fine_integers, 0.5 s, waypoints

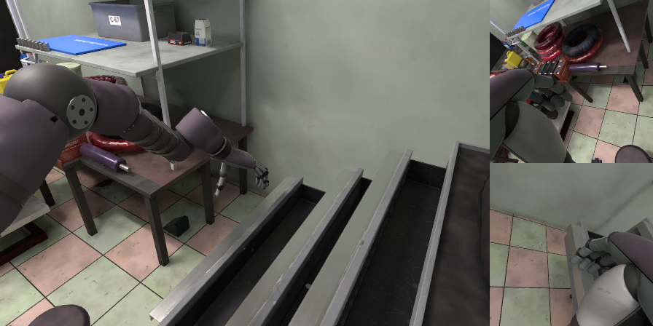R 630 -652 115, 0 0 -100, 26 -97 0, 114, tips 15 -25 137, 21 109 141, 4 109 141, -13 110 136, -28 111 118. L 560 -73 474, 0 0 -100, -100 0 0, 114, tips 15 24 137, 21 -109 141, 4 -109 141, -13 -110 136, -28 -111 118. Camera -87 -544 648, 84 -15 -53, -18 -98 -1
63042,-65191,11463,-31143,-4085,47,11420,1512,-2453,13735,2101,10925,14062,397,10948,14054,-1252,11002,13594,-2833,11115,11778,56016,-7315,47404,-22218,22209,37,11420,1504,2438,13741,2105,-10923,14063,403,-10932,14050,-1255,-11000,13594,-2806,-11108,11814

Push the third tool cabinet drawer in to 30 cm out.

64309,-63947,3370,-31140,-4102,41,11420,1511,-2436,13742,2106,10920,14064,394,10945,14055,-1256,10998,13595,-2833,11069,11775,56008,-7345,47398,-22218,22210,20,11420,1504,2438,13741,2105,-10923,14063,403,-10932,14050,-1255,-11000,13594,-2806,-11108,11814
